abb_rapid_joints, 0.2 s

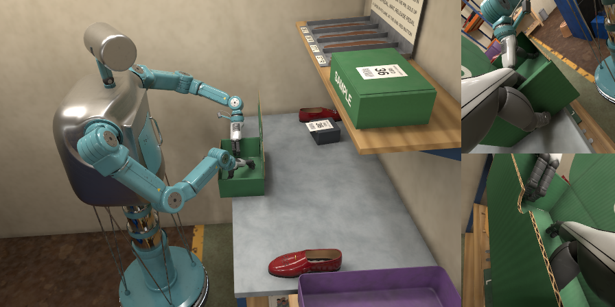R joints 33 1 -55 79 17 -58 11, 446 84 847, 2 2 -100, 72 70 2, 96, tips 15 -36 106, 21 129 107, 4 131 108. L joints 51 50 -67 77 -71 61 98, 442 247 879, 0 -7 -100, 0 100 -7, 24, tips 16 -31 123, 21 -69 125, 4 -70 125. Torso joints 393. Base. Camera 485 -1147 1901, -4 80 -60, 100 -1 -8
T_ROB_R: MoveAbsJ [32.9,0.9,-55.1,79.5,17.0,-58.1,11.5], vmax, fine, tool0;
T_ROB_R: g_MoveTo 96.0;
T_ROB_R: Set_thumb [15.3,-36.4,105.5];
T_ROB_R: Set_index [21.0,129.5,106.9];
T_ROB_R: Set_middle [4.1,130.9,108.3];
T_ROB_L: MoveAbsJ [50.9,50.0,-66.9,77.4,-70.8,61.1,98.1], vmax, fine, tool0;
T_ROB_L: g_MoveTo 23.7;
T_ROB_L: Set_thumb [15.9,-30.7,123.1];
T_ROB_L: Set_index [20.9,-68.9,124.9];
T_ROB_L: Set_middle [4.3,-69.7,125.1];
Set_torso [393.1];
Set_base [0.0,0.0,0.0];

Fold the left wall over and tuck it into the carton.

T_ROB_R: MoveAbsJ [32.7,0.9,-55.3,78.2,17.3,-57.5,11.0], vmax, fine, tool0;
T_ROB_R: Set_thumb [15.2,-31.6,109.2];
T_ROB_R: Set_index [21.0,129.0,107.2];
T_ROB_R: Set_middle [5.0,123.2,111.9];
T_ROB_L: MoveAbsJ [50.7,50.3,-66.1,76.0,-69.4,62.0,96.7], vmax, fine, tool0;
T_ROB_L: g_MoveTo 0.0;
T_ROB_L: Set_thumb [15.9,-44.7,119.1];
T_ROB_L: Set_index [20.9,-53.9,120.9];
T_ROB_L: Set_middle [4.3,-59.7,122.1];
Set_base [0.1,-0.1,0.0];
